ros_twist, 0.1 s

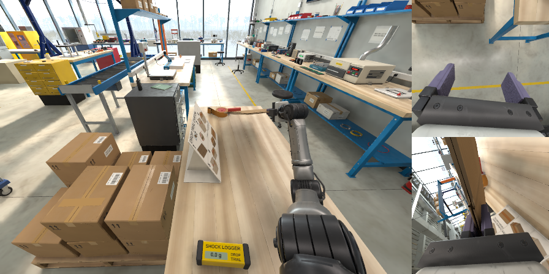R 84 -889 280, 44 -79 -43, -21 37 -90, 8. L 461 174 250, 6 -42 -91, -99 -14 0, 94. Base. Head -72 36. Camera 187 -83 645, 25 -77 -59, -95 -31 0

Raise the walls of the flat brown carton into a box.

right_twist: {linear: {x: 0.185, y: -0.109, z: -0.030}, angular: {x: -0.06, y: 0.00, z: -0.11}}
right_gripper: {position: 0.001}
left_twist: {linear: {x: 0.000, y: 0.000, z: 0.000}, angular: {x: 0.00, y: 0.00, z: 0.00}}
left_gripper: {position: 0.094}
cmd_vel: {linear: {x: 0.000, y: 0.000}, angular: {z: 0.00}}
head: {pan: 0.00, tilt: 0.00}
